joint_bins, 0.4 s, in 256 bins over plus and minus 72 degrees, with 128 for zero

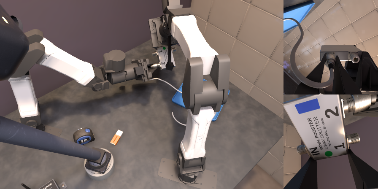R joints 26 11 83 43 88 -4, 467 -103 199, 60 32 -73, -49 87 -2, 59. L joints 55 11 130 -45 96 -46, 391 -86 154, 65 -75 -11, 57 39 72, 19. Camera -240 -221 783, 60 17 -78, 28 -96 0

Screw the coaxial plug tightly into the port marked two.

128 128 128 128 128 128 168 134 146 136 89 140 56 30
